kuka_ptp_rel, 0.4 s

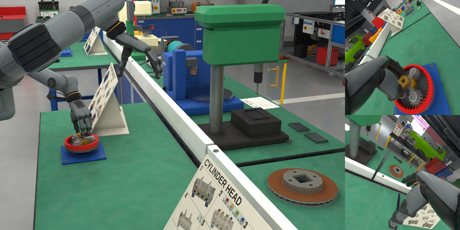R joints 83 104 -58 119 -97 87 -114, 479 -294 1257, 0 -1 -100, 87 -50 0, 96, tips 17 -13 122, 29 106 123, 6 107 125, -18 107 121. L joints 31 78 -60 131 78 -38 -25, 411 143 917, 1 -1 -100, -21 98 -1, 35, tips 16 -21 124, 26 -73 125, 6 -73 124, -13 -40 61. Torso joints 745. Base. Camera -58 -1397 1559, 48 81 -34, 86 -52 -1

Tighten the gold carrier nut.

R: PTP_REL {A1 0.05, A2 0.02, A3 0.05, A4 0.11, A5 0.02, A6 0.08, A7 0.08}
L: PTP_REL {A1 -24.80, A2 -10.79, A3 12.72, A4 5.14, A5 -50.62, A6 -11.28, A7 54.73}
L: GRIP(36.0)
L: SET_middle({middle_x 0.0, middle_y -1.2, middle_z 0.0})
L: SET_ring({ring_x 0.0, ring_y 0.0, ring_z 3.8})
